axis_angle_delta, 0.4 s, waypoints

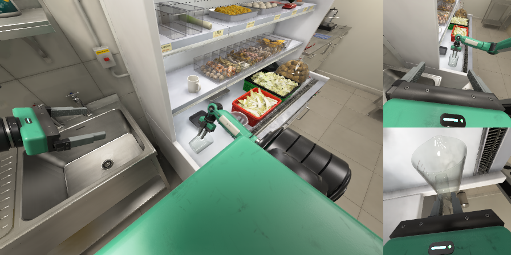R 461 -409 170, -1 49 -87, -100 0 2, 22. L 478 23 595, 15 -84 -51, -99 -13 -9, 110. Camera 114 -49 865, 49 -40 -77, -63 -78 0

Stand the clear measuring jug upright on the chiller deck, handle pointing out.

right position: -2.5 -0.5 1.0; rotation: -0.55 -0.55 0.63 26.4; gripper: 0.0
left position: 0.0 0.0 0.0; rotation: -0.64 -0.77 0.04 0.1
